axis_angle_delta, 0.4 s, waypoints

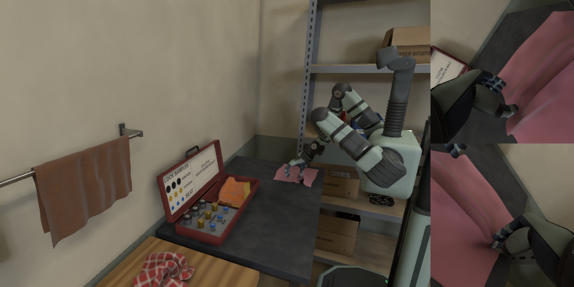R 437 -254 14, 1 1 -100, 100 10 1, 3, tips 12 25 105, 18 39 105, 3 41 106, -11 38 102. L 437 -74 32, 1 1 -100, -100 -10 -1, 45, tips 13 -10 104, 18 -68 105, 3 -69 105, -11 -69 102. Base. Camera 158 1208 616, 49 -82 -30, -86 -51 -2

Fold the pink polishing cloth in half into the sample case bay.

right position: -0.2 0.0 -0.2; rotation: -0.26 0.96 -0.09 0.3; gripper: 0.0; thumb: 0.3 2.6 -0.9; index: -0.2 -1.1 -0.5; middle: 0.1 -0.8 -0.5; ring: 0.0 0.1 0.0
left position: 0.0 0.0 0.0; rotation: 0.29 0.92 -0.26 0.1; gripper: 4.6; thumb: 0.0 0.0 0.0; index: 0.0 0.0 0.0; middle: 0.0 0.1 0.0; ring: 0.0 0.0 0.0
base: 0.0 0.0 0.0
